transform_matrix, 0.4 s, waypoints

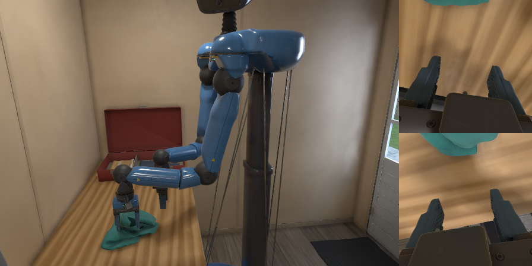R 348 55 141, 0 0 -100, -8 -100 0, 64. L 488 228 149, 0 0 -100, -99 -11 0, 64. Base. Camera 296 1166 785, -11 -96 -27, -99 12 -2
right matrix: 0.997 -0.079 -0.003 0.348 -0.079 -0.997 0.000 0.055 -0.003 0.000 -1.000 0.141; gripper: 0.064
left matrix: 0.107 -0.994 0.004 0.488 -0.994 -0.107 0.003 0.228 -0.003 -0.004 -1.000 0.149; gripper: 0.064
base: 0.000 0.000 0.000

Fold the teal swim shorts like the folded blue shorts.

right matrix: 0.988 -0.154 0.000 0.369 -0.154 -0.988 0.001 0.058 0.000 -0.001 -1.000 0.081
left matrix: 0.196 -0.981 -0.004 0.491 -0.981 -0.196 -0.002 0.186 0.001 0.004 -1.000 0.095
